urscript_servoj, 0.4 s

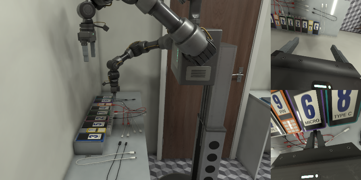R joints 75 36 -106 75 -61 -1 -56, 548 -325 897, -2 7 -100, 8 -99 -7, 11. L joints 133 12 -126 80 -74 46 151, 571 182 1340, 0 0 -100, 0 100 0, 110. Torso joints 896. Base. Camera 299 1087 1502, 5 -94 -34, -100 -6 0
servoj([1.3142, 0.6296, -1.8558, 1.3027, -1.0668, -0.0227, -0.9705]) # right
rq_move(230) # right
servoj([2.3274, 0.2161, -2.2034, 1.4029, -1.2905, 0.7956, 2.6292]) # left
rq_move(0) # left
set_torso([0.896])
set_base([0.000, 0.000, 0.0000])

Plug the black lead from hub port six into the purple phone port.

servoj([1.3161, 0.6210, -1.8531, 1.2936, -1.0640, -0.0272, -0.9665]) # right
rq_move(255) # right
servoj([2.3254, 0.2146, -2.2065, 1.3978, -1.2899, 0.7970, 2.6253]) # left
set_base([0.000, 0.000, 0.0004])
